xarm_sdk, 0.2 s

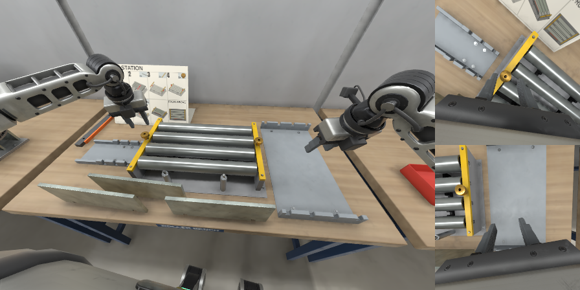R 465 -218 191, 31 8 -95, 30 -95 2, 48. L 493 393 168, 23 11 -97, 52 -85 3, 43. Base. Head 11 46. Camera 119 16 502, 68 14 -72, 20 -98 0
right.set_servo_cartesian([464.6, -217.7, 190.9, 178.8, -18.6, 17.7])
right.set_gripper_position(367)
left.set_servo_cartesian([492.6, 393.1, 167.6, 178.4, -14.5, 31.9])
left.set_gripper_position(328)
base.move(0.0, 0.0, 0.0)
head.move(11.5, 45.9)

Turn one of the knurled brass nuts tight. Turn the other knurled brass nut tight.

right.set_servo_cartesian([487.3, -173.6, 176.2, 179.2, -13.6, 25.1])
left.set_servo_cartesian([492.4, 392.4, 183.9, 179.1, -6.2, 34.7])
